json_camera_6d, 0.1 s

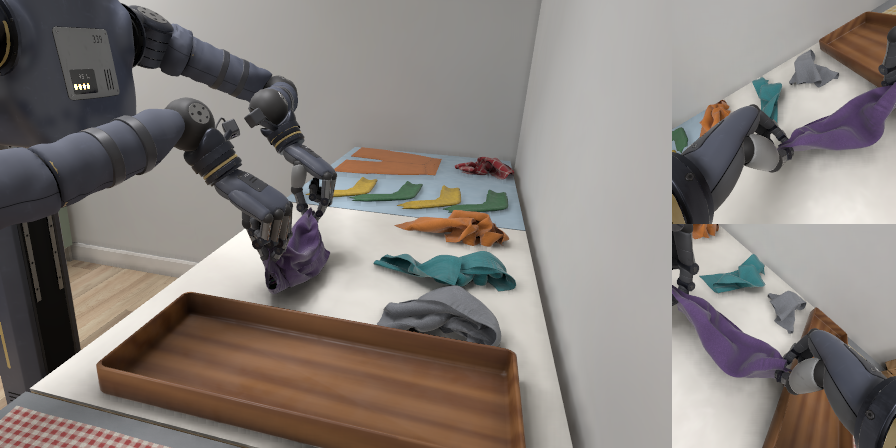R -103 45 759, -1 92 39, 98 9 -19, 0, tips 16 41 123, 16 56 125, 7 45 63, -10 43 56, -22 42 51. L -47 -15 927, -8 99 14, -96 -11 26, 0, tips 16 -39 123, 16 -55 124, 7 -44 66, -10 -42 59, -22 -41 54. Base. Camera 401, 4 -94 -34
{"right": {"position": [-0.103, 0.045, 0.759], "rotation": [0.214, -0.377, 0.901, 0.977, 0.093, -0.193], "gripper": 0.000, "thumb": [0.016, 0.041, 0.123], "index": [0.016, 0.056, 0.125], "middle": [0.007, 0.045, 0.063], "ring": [-0.010, 0.043, 0.056], "little": [-0.022, 0.042, 0.051]}, "left": {"position": [-0.047, -0.015, 0.927], "rotation": [-0.268, 0.115, -0.956, -0.960, -0.112, 0.256], "gripper": 0.000, "thumb": [0.016, -0.039, 0.123], "index": [0.016, -0.055, 0.124], "middle": [0.007, -0.044, 0.066], "ring": [-0.010, -0.042, 0.059], "little": [-0.022, -0.041, 0.054]}, "base": [0.000, 0.000, 0.000]}

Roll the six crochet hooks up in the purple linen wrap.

{"right": {"position": [-0.103, 0.034, 0.755], "rotation": [0.213, -0.377, 0.901, 0.977, 0.093, -0.192], "gripper": 0.000, "thumb": [0.016, 0.051, 0.119], "index": [0.018, 0.045, 0.120], "middle": [0.007, 0.045, 0.063], "ring": [-0.010, 0.042, 0.056], "little": [-0.022, 0.041, 0.051]}, "left": {"position": [-0.046, -0.026, 0.923], "rotation": [-0.268, 0.115, -0.957, -0.960, -0.112, 0.255], "gripper": 0.000, "thumb": [0.016, -0.041, 0.123], "index": [0.017, -0.053, 0.123], "middle": [0.007, -0.045, 0.066], "ring": [-0.010, -0.041, 0.059], "little": [-0.021, -0.040, 0.053]}, "base": [0.000, 0.000, 0.000]}
